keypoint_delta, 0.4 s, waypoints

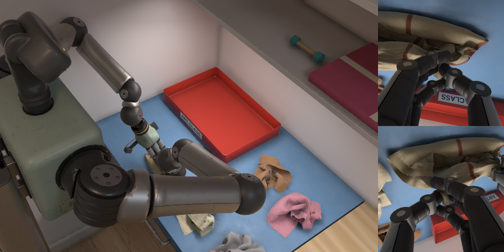R -38 1244 945, 7 88 46, -60 -33 72, 0, tips 0 -5 143, 23 -5 143, 0 11 149, -23 -7 143. L -115 1263 1060, 32 94 9, -58 12 81, 0, tips 0 6 145, 23 5 143, 0 -10 149, -23 7 143. Base. Camera 1349, 0 73 69, 100 -1 0

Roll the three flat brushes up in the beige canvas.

R474504481522492508522492508t500510495i500500500m500485494r500500500 L477505479518490522518490522t500487493i500500500m500514494r500500500 B500500500
